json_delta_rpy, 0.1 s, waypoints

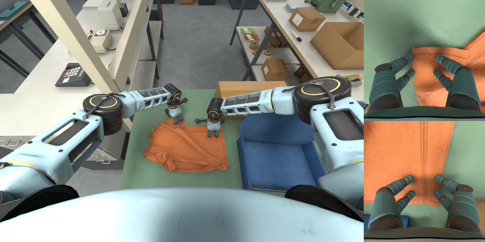R 446 -167 18, 0 -10 -100, 100 0 0, 40, tips 18 -28 131, 19 28 131, -19 28 132, -19 -28 131. L 528 44 17, 0 0 -100, -82 -57 0, 39, tips 18 28 131, 19 -27 131, -19 -28 131, -19 28 131. Base. Head 0 60. Camera 121 0 698, 50 0 -87, 0 -100 0

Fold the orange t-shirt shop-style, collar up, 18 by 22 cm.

{"right": {"position": {"x": 0.0, "y": -0.3, "z": -1.6}, "rotation": {"roll": -0.6, "pitch": -0.1, "yaw": -0.1}, "grip": 0.10, "thumb": {"thumb_x": 0.0, "thumb_y": 14.0, "thumb_z": -4.0}, "index": {"index_x": 0.0, "index_y": -22.0, "index_z": -7.0}, "middle": {"middle_x": 0.0, "middle_y": -22.2, "middle_z": -7.1}, "ring": {"ring_x": 0.0, "ring_y": 21.0, "ring_z": -6.0}}, "left": {"position": {"x": -0.7, "y": -0.7, "z": -2.0}, "rotation": {"roll": 0.5, "pitch": 0.4, "yaw": 0.0}, "grip": 0.09, "thumb": {"thumb_x": 0.0, "thumb_y": -15.0, "thumb_z": -4.0}, "index": {"index_x": 0.0, "index_y": 22.0, "index_z": -6.0}, "middle": {"middle_x": 0.0, "middle_y": 22.0, "middle_z": -6.0}, "ring": {"ring_x": 0.0, "ring_y": -22.1, "ring_z": -6.0}}, "base": {"forward": -0.4, "left": -0.2, "turn_left": 0.0}, "head": {"pan": -0.1, "tilt": 0.0}}
